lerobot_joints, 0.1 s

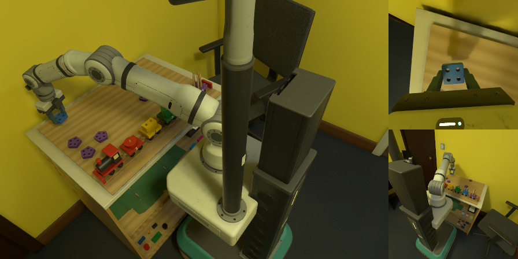R joints -19 63 50 0 62 -1, 770 240 830, 8 3 -100, 33 -94 0, 49. Torso joints 444. Base. Camera -268 459 1620, 47 -48 -74, -77 -63 -9
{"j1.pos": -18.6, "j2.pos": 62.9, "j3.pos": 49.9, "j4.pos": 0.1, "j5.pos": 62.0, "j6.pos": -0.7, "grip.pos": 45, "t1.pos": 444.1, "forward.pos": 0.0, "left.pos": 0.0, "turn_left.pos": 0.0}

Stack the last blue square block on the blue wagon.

{"j1.pos": -16.8, "j2.pos": 53.1, "j3.pos": 64.8, "j4.pos": 0.1, "j5.pos": 57.0, "j6.pos": -1.0, "grip.pos": 36, "t1.pos": 444.0, "forward.pos": 0.1, "left.pos": 0.0, "turn_left.pos": 0.0}
